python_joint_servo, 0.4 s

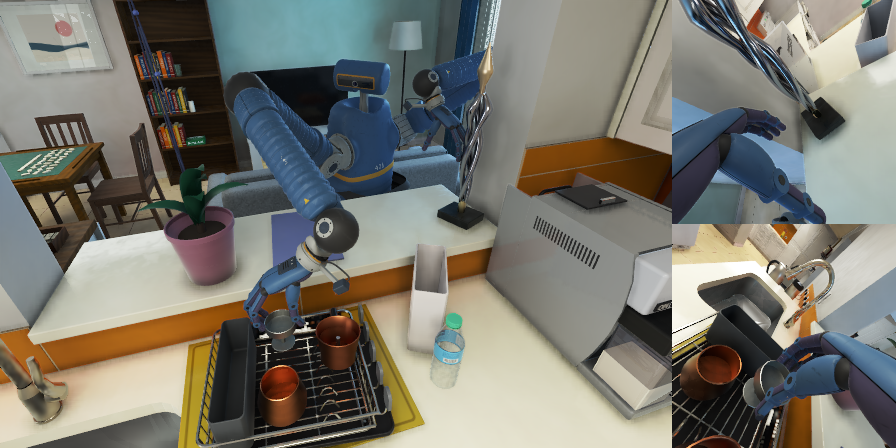R joints -18 134 -9 86 98 -87 123, 572 -842 206, -7 -10 -99, -54 -83 12, 65, tips 15 2 143, 23 82 142, 6 83 142, -10 77 138. L joints 133 25 -88 127 94 -91 103, 434 -62 329, 0 0 -100, -100 0 0, 116, tips 15 27 139, 23 -111 142, 6 -111 142, -10 -112 137. Torso joints 338. Camera 1039 -1094 755, -64 56 -52, 68 73 -4
right.servo_j([-0.316, 2.341, -0.149, 1.500, 1.716, -1.524, 2.146])
right.gripper.move(0.065)
right.move_thumb(0.015, 0.002, 0.143)
right.move_index(0.023, 0.082, 0.142)
right.move_middle(0.006, 0.083, 0.142)
right.move_ring(-0.010, 0.077, 0.138)
left.servo_j([2.323, 0.434, -1.531, 2.220, 1.647, -1.590, 1.790])
left.gripper.move(0.116)
left.move_thumb(0.015, 0.027, 0.139)
left.move_index(0.023, -0.111, 0.142)
left.move_middle(0.006, -0.111, 0.142)
left.move_ring(-0.010, -0.112, 0.137)
torso.move(0.338)

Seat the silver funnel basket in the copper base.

right.servo_j([-0.469, 2.399, -0.188, 1.296, 1.915, -1.571, 2.190])
right.gripper.move(0.050)
right.move_thumb(0.016, 0.016, 0.145)
right.move_index(0.023, 0.072, 0.141)
right.move_middle(0.006, 0.077, 0.141)
right.move_ring(-0.010, 0.078, 0.137)
left.servo_j([2.323, 0.435, -1.531, 2.222, 1.647, -1.589, 1.791])
